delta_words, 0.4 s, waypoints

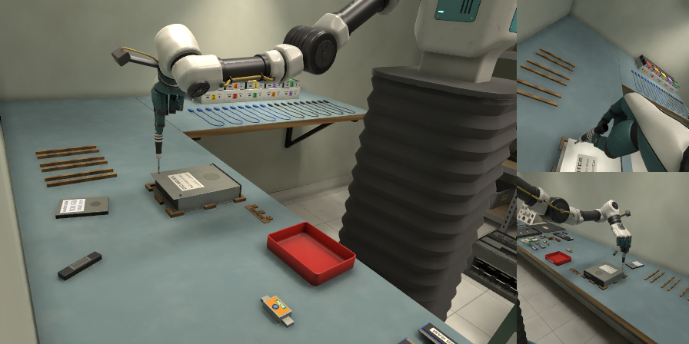R -206 265 834, -6 100 5, -33 -6 94, 3, tips 17 34 124, 16 61 126, 6 43 66, -9 41 59, -20 38 55. Base. Camera 1226, 4 40 92, 100 -9 0

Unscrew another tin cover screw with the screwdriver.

R left 1 down 2 away 2 ccw 17 close 3t501513496i502488496m500500500r500500500l500502500 B500500500
